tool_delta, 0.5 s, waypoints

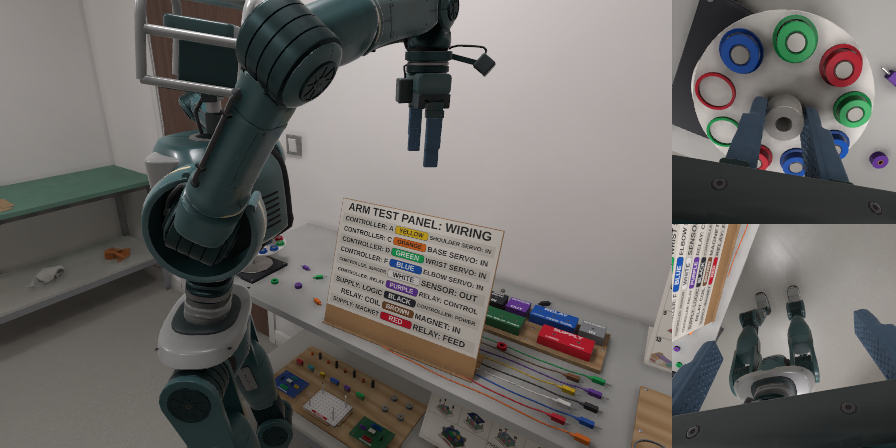R 140 145 683, 0 100 0, 4 0 -100, 110. L -252 594 1338, 5 100 8, 92 -2 -38, 29. Base. Camera 701, 0 37 93, 100 0 0

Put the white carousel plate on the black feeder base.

R500501500 L476463505503490461472 B500500500
